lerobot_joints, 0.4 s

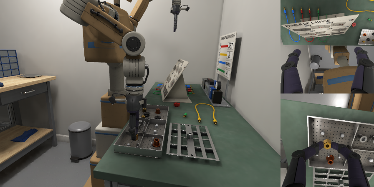R joints 68 86 -100 94 -57 -4 6, 236 -568 929, 1 -1 -100, -3 100 -1, 13, tips 0 -15 145, 0 15 146. L joints 153 4 -131 82 -73 66 -116, 374 166 1357, 0 0 -100, 0 -100 0, 126, tips 0 75 146, 0 -74 147. Torso joints 654. Base. Camera 340 -1101 1218, -15 96 -25, 99 16 1
{"right_j1.pos": 68.0, "right_j2.pos": 86.1, "right_j3.pos": -100.4, "right_j4.pos": 94.3, "right_j5.pos": -57.3, "right_j6.pos": -4.3, "right_j7.pos": 5.7, "right_grip.pos": 11, "right_thumb_x.pos": 0.0, "right_thumb_y.pos": -15.0, "right_thumb_z.pos": 145.3, "right_index_x.pos": 0.0, "right_index_y.pos": 14.9, "right_index_z.pos": 145.8, "left_j1.pos": 153.1, "left_j2.pos": 4.3, "left_j3.pos": -131.2, "left_j4.pos": 81.8, "left_j5.pos": -72.6, "left_j6.pos": 66.2, "left_j7.pos": -116.4, "left_grip.pos": 100, "left_thumb_x.pos": 0.0, "left_thumb_y.pos": 74.6, "left_thumb_z.pos": 146.0, "left_index_x.pos": 0.0, "left_index_y.pos": -74.1, "left_index_z.pos": 146.5, "t1.pos": 653.8, "forward.pos": 0.0, "left.pos": 0.0, "turn_left.pos": 0.0}

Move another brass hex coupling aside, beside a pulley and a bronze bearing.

{"right_j1.pos": 73.7, "right_j2.pos": 84.2, "right_j3.pos": -93.4, "right_j4.pos": 109.4, "right_j5.pos": -71.6, "right_j6.pos": -8.2, "right_j7.pos": 17.8, "right_grip.pos": 0, "right_thumb_x.pos": 0.0, "right_thumb_y.pos": -5.4, "right_thumb_z.pos": 141.5, "right_index_x.pos": 0.0, "right_index_y.pos": -0.5, "right_index_z.pos": 140.0, "left_j1.pos": 153.1, "left_j2.pos": 4.2, "left_j3.pos": -131.2, "left_j4.pos": 81.7, "left_j5.pos": -72.5, "left_j6.pos": 66.3, "left_j7.pos": -116.5, "left_grip.pos": 100, "left_thumb_x.pos": 0.0, "left_thumb_y.pos": 74.6, "left_thumb_z.pos": 146.0, "left_index_x.pos": 0.0, "left_index_y.pos": -74.1, "left_index_z.pos": 146.5, "t1.pos": 653.8, "forward.pos": 0.0, "left.pos": 0.0, "turn_left.pos": 0.0}
